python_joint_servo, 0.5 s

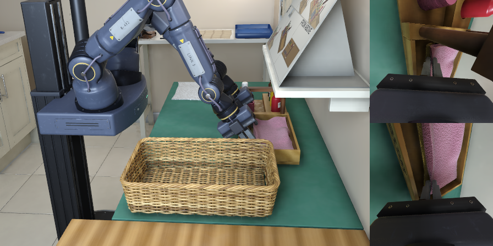R joints -3 50 -19 105 -3 -12 -99, 582 -257 41, 59 0 -81, 81 1 59, 5. L joints -60 82 -45 85 29 9 111, 582 -74 42, 59 0 -81, 81 0 59, 5. Torso joints 565. Base. Camera 536 -1430 611, -13 91 -39, 99 13 -4
right.servo_j([-0.054, 0.868, -0.326, 1.824, -0.044, -0.206, -1.720])
right.gripper.move(0.005)
left.servo_j([-1.050, 1.424, -0.789, 1.481, 0.499, 0.163, 1.938])
left.gripper.move(0.005)
torso.move(0.565)
base.move(0.000, 0.000, 0.000)

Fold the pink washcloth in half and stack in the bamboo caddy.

right.servo_j([-0.065, 0.843, -0.326, 1.826, -0.048, -0.230, -1.717])
right.gripper.move(0.007)
left.servo_j([-1.067, 1.421, -0.822, 1.479, 0.501, 0.147, 1.943])
left.gripper.move(0.007)
